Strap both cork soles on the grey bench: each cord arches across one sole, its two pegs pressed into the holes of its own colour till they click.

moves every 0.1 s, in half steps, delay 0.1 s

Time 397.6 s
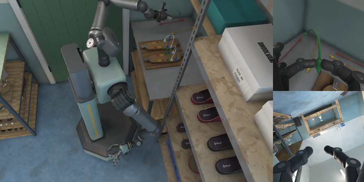C557 R463918377406506467530470409022t500479645i523603629m500519647r477603629e544839394 L580773600578543544556482419006t500513629i523423646m500490631r477424646e454737596

hold
R500496500
R500492500e500492500 Le504490498
R500486500e500486502 Le504486500
R498482498e498480504 L498498498e504486502
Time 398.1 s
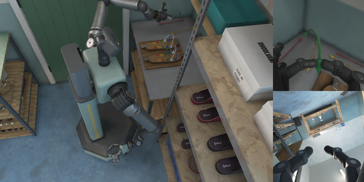C557 R463916377406506467530470409022t500479645i523603629m500519647r477603629e544837394 L580773600578543545556482419006t500513629i523423646m500490631r477424646e454735596

R498476500e500478502 L498502500e504486504
R500470500e500472502 Le506482504
R500468500e500468502 Le506480504
R500464498e500464502 Le506478506
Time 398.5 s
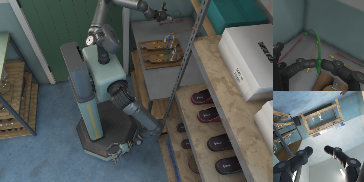C557 R463910377406506467530470409022t500479645i523603629m500519647r477603629e544831394 L580773600578543545556482419006t500513629i523423646m500490631r477424646e454731597

R498460500e500462502 Le506478506
R498460500e500460502 Le508478506
R498458500e500460500 Le508476504
R500458498e502458500 Le508476504
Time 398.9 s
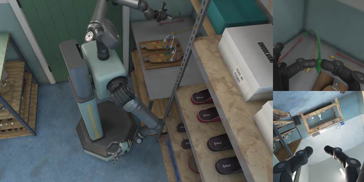C557 R462901377406506467530470409022t500479645i523603629m500519647r477603629e544822393 L579773600578543545556482419006t500513629i523423646m500490631r477424646e455726598

R500458498e502458500 Le508476504
R500458500e500460500 Le508476504
R500460500e498460502 Le508476504
R498464498e498462506 L500498498e508476504
